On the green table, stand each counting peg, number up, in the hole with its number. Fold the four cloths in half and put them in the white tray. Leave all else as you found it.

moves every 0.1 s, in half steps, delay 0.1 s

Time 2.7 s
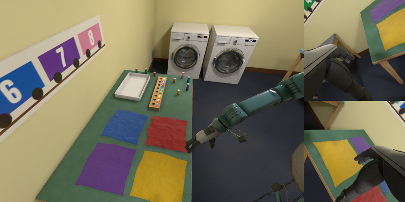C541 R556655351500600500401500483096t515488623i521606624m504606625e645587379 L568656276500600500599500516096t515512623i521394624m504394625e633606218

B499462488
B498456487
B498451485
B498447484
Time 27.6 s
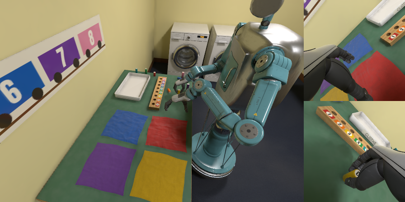C541 R557693504500600500402500521016t515530625i521561626m504560626e646646533 L536654412500600500598500479096t515512623i521394624m504394625e592617341

hold
R500494500
R500484500
R498470501
R496462500
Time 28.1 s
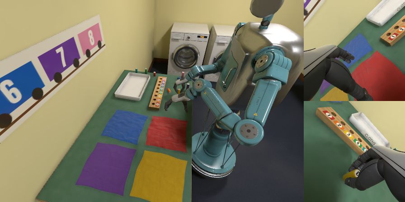C541 R557690504500600500402500521016t515530625i521561626m504560626e645646533 L536654412500600500598500479096t515512623i521394624m504394625e592617341

R481460495
R464466491
R450480490
R442492487
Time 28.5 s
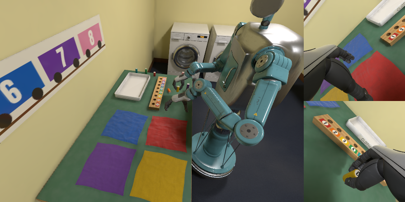C541 R551683503500600500402500521016t515530625i521561626m504560626e638646531 L536654412500600500598500479096t515512623i521394624m504394625e592617341

R439498487
R439498487e443490485
R441498486e437482499
R439498487e433474511
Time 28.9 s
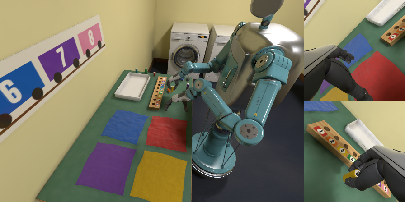C541 R538682500500600500402500521016t515530625i521561626m504560626e625643528 L536654412500600500598500479096t515512623i521394624m504394625e592617341

R439498487e433470509
R440496488t499506498m501496498e442474492
R439496487t499507498i500496499e449478479
R441498486
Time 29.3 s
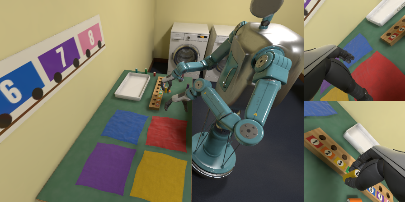C541 R525682497500600500402500521015t515530624i521561626m504560626e612638527 L536654412500600500598500479096t515512623i521394624m504394625e592617341

R439498487
R442498487t500507499i500497499
R450506490
R461512493
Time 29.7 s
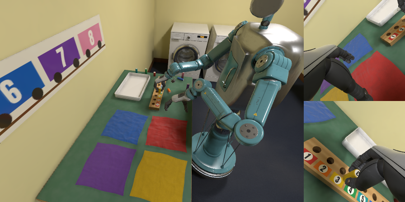C541 R514681495501600500402501521015t515530624i521560625m504560626e604633522 L536654412500600500598500479096t515512623i521394624m504394625e592617341

R476516495
R492514498
R497508499
R500504500
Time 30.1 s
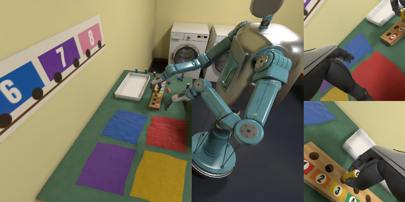C541 R508684493500600500402500521015t515530625i521560625m504560626e599630518 L536654412500600500598500479096t515512623i521394624m504394625e592617341

hold
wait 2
R500502500t501507498
R500506500
R498510501
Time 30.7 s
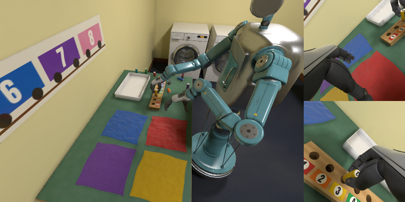C541 R508685493500600500402500521015t515530625i521560625m504560626e599630518 L536654412500600500598500479096t515512623i521394624m504394625e592617341

R499510503
R501510502
R502510499
R499510498
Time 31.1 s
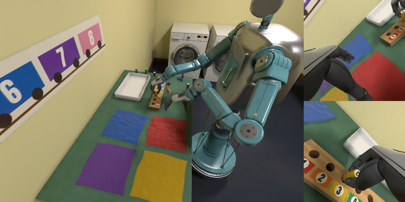C541 R508687494500600500402500521015t515530625i521560625m504560626e599630517 L536654412500600500598500479096t515512623i521394624m504394625e592617341

R500510500
R500510500
R500510500
R500510500
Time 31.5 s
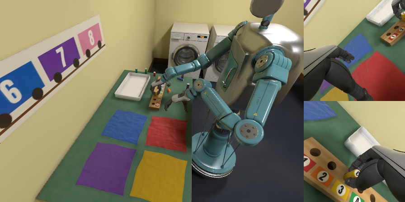C541 R508689494500600500402500521015t515530625i521560625m504560626e599630517 L536654412500600500598500479096t515512623i521394624m504394625e592617341

R500510500
R500508500
hold
hold
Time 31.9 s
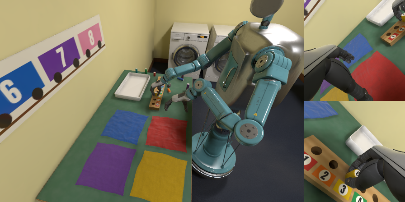C541 R508691494500600500402500521015t515530625i521560625m504560626e599630516 L536654412500600500598500479096t515512623i521394624m504394625e592617341

R500500500
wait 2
Rt501504499i500499499m500498499
Rt500501500i500499500m500499500
Rt500499500i500501500m500501500
Rt500498500i500502500m500502500
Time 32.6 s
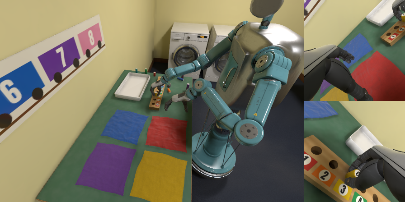C541 R508691494500600500402500521016t516530625i522561625m504561626e599630516 L536654412500600500598500479096t515512623i521394624m504394625e592617341

Rt500498500i500503500m500503500
Rt500497500i500503500m500503500
Rt500493500i500508500m500509500
Rt500493500i500510500m500510500
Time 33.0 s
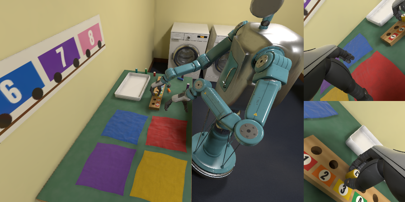C541 R508691494500600500402500521023t515526625i522564625m504564626e599630516 L536654412500600500598500479096t515512623i521394624m504394625e592617341

Rm500508499
hold
hold
hold
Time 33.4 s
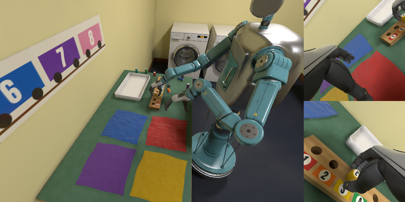C541 R508691494500600500402500521038t515520625i522573625m504573625e599630516 L536654412500600500598500479096t515512623i521394624m504394625e592617341

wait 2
R500492500
R500480500
R500464500
R504450502
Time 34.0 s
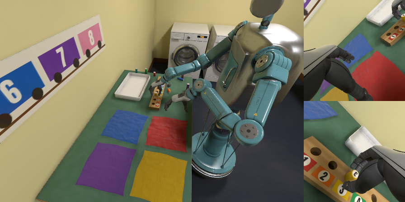C541 R508689494500600500402500521038t515520625i522573625m504573625e599630516 L536654412500600500598500479096t515512623i521394624m504394625e592617341

R513448515
R527456531
R542476545
R550492554e546518559
